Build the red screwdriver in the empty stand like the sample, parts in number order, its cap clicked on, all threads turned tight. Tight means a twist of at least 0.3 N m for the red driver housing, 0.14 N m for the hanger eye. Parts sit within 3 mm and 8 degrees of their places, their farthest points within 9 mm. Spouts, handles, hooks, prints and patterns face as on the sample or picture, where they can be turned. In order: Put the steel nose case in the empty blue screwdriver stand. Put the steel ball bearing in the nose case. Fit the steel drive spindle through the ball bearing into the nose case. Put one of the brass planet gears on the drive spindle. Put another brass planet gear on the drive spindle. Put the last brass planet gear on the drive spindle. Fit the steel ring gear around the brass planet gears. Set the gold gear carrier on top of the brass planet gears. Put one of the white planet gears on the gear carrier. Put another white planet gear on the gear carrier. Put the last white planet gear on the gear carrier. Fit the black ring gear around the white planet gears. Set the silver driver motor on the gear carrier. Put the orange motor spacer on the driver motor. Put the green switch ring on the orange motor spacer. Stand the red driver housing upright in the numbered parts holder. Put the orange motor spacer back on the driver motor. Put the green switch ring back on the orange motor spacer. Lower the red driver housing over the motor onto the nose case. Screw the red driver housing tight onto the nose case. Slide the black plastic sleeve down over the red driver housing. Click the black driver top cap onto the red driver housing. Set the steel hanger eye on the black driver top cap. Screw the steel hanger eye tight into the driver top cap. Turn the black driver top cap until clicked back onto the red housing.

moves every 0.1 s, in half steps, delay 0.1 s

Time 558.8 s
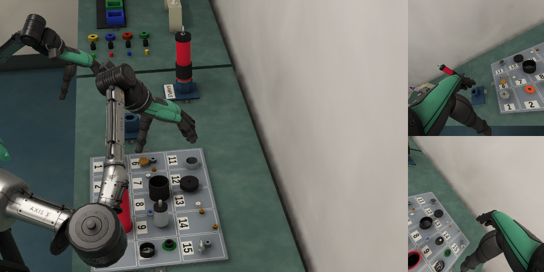C535 R474722563501600501588499547096t515488623i521606624m504606625r487607622l472604602e450710473 L416738644500600500412500453096t515512623i521394624m504394625r488393622l472396602e333739664

hold
R500494500 L500494500
R498480500e498498508 L498480500e498482498
R498462498e494490512 L498462498e496464494
R496446498502500498500e490476512 L498448498502500498500e494450492
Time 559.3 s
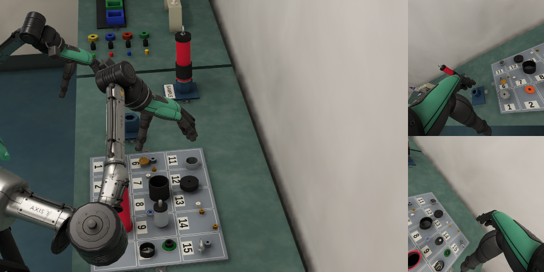C535 R474719563500600501588499547096t515488623i521606624m504606625r487607622l472604602e450710474 L416735644499600500412500453096t515512623i521394624m504394625r488393622l472396602e333738664

R496442498e493472514 L498442498e500450492
R500446500e493468514 L498446500e500452494
R502456502e492468510 L502454500e498454494
R502462502e492468506 L502462500e494458492
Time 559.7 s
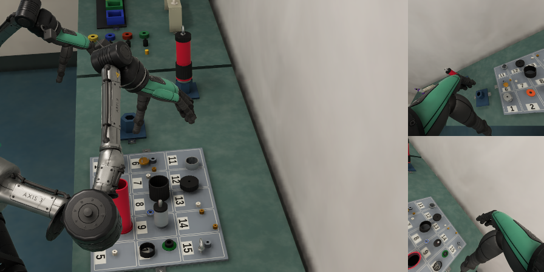C535 R474707563501600501588498547096t515488623i521606624m504606625r487607622l472604602e448704477 L416724644500600501412501453096t515512623i521394624m504394625r488393622l472396602e333727662

R500460500e492468508 L502460500e496458492
R500458498e492468508 L500458500e496456494
R500462500498500500500e492472510 L500460500e496458494
R500466502e492474510 L500466500e494460492
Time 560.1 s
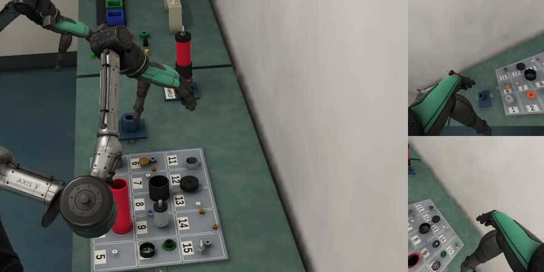C535 R474699563501600501588498547096t515488623i521606624m504606625r487607622l472604602e446698478 L416715644500600501412500453096t515512623i521394624m504394625r488393622l472396602e333718661

R502476502e488480506 L500476500498500502500e490464490
Re492496506 L500490500e492482494
hold
hold
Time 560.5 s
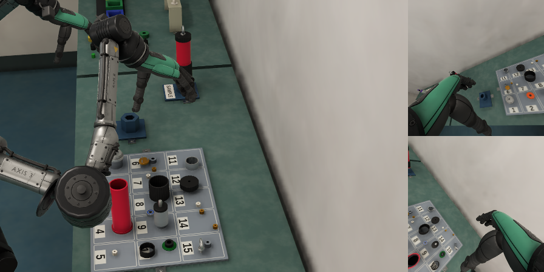C535 R474695563501600501588499547096t515488623i521606624m504606625r487607622l472604602e444694480 L416711644499600500412499453096t515512623i521394624m504394625r488393622l472396602e331711659

hold
hold
hold
B501505500
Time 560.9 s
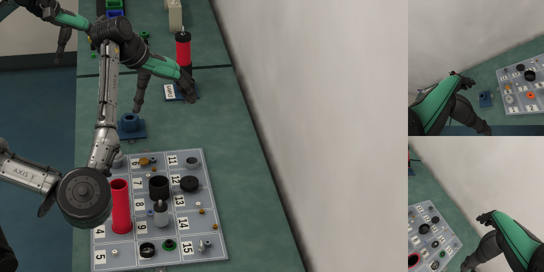C535 R475695563501600501588499547096t515488623i521606624m504606625r487607622l472604602e445695480 L416711644499600500412499453096t515512623i521394624m504394625r488393622l472396602e331712660

B502513501
B503524501
B505534502
B506543502
